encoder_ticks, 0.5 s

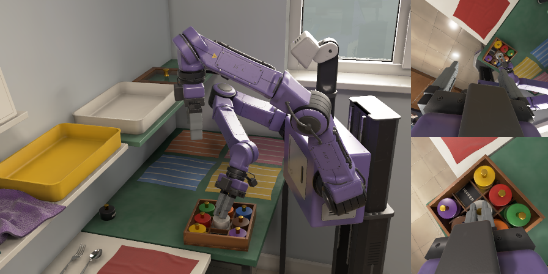R joints 111 29 75 133 -94 -71 93, 389 38 844, 44 37 -82, 64 -77 0, 14. L joints 161 10 27 50 47 -155 81, 474 215 1231, 0 0 -100, 0 -100 0, 94. Torso joints 593. Base. Camera 557 1340 1709, -9 -91 -41, -99 11 -3
3315,2382,2900,3559,973,1245,3108,14,3874,2158,2358,2615,2581,289,2969,94,593,0,0,2048

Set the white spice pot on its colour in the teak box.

3308,2378,2889,3557,955,1250,3114,0,3874,2158,2358,2614,2581,289,2969,94,593,0,0,2048
